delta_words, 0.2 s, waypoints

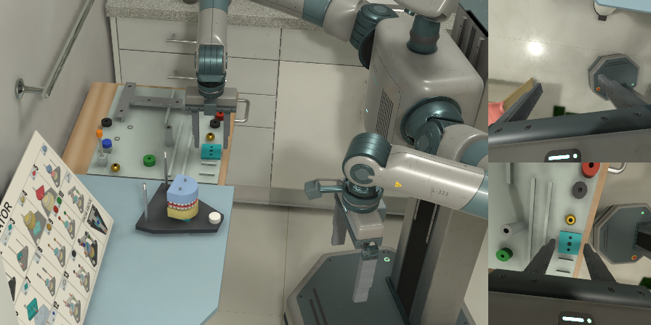R -49 1296 1587, 0 100 0, 100 0 -3, 64. L 224 1065 953, 0 100 0, -19 0 98, 128. Base. Camera 1319, 2 65 76, 100 -3 0

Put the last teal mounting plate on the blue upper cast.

R down 3 tipaway 0 L right 0 tipaway 0 B500500500
